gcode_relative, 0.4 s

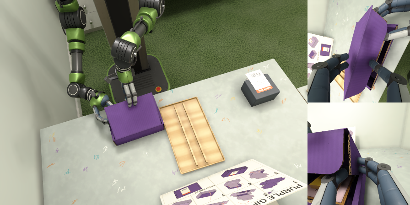R 599 -203 92, 98 20 0, 20 -98 0, 0, tips 0 -10 144, 12 3 144, -12 5 145. L 571 -88 155, 60 -11 -79, -79 -21 -58, 47, tips 0 33 146, 12 -31 147, -12 -31 147. Base. Camera 1051 -63 974, -47 7 -88, 30 95 -8

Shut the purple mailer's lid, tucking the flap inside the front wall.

T1 G91 G1 X-6.9 Y-0.7 Z2.6 A-0.2 B0.7 C0.5 S3.8
T1 M100 (thumb) 0.0 -19.8 9.3
T1 M100 (index) 0.0 16.4 6.4
T1 M100 (middle) 0.0 15.6 6.1
T2 G91 G1 X-15.6 Y-0.4 Z9.4 A-0.5 B-2.5 C2.4 S45.8
